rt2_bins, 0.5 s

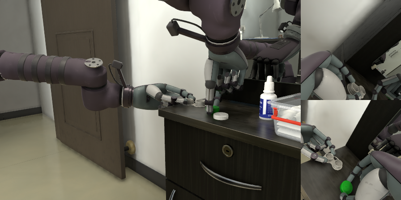R 675 -462 637, 0 13 -99, 100 4 1, 13, tips 16 21 139, 15 63 141, 7 37 66, -9 36 58, -23 36 52. L 723 -373 635, -8 -99 -12, -100 8 0, 10, tips 15 -23 140, 15 -61 141, 7 -35 77, -9 -33 68, -22 -33 61. Camera 92 -680 789, 81 54 -21, 55 -84 -4

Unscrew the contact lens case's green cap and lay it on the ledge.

0 128 128 128 128 128 128 209 128 124 128 128 131 128 128 128 128 128 128 128 128 128 128 128 128 128 128 128 128 209 128 132 128 128 123 128 128 128 130 128 128 130 128 129 129
